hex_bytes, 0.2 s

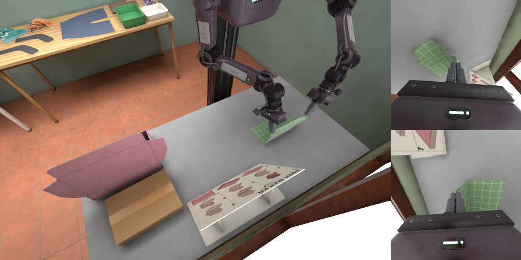R 349 747 496, 17 93 -33, -43 37 82, 2. L 559 749 602, -37 83 -42, 12 -40 -91, 2. Base. Camera 885, -4 83 56, 100 4 0

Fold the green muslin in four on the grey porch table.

8058EE8098768067FCF937C671B8237BB8628B6FFB800800800
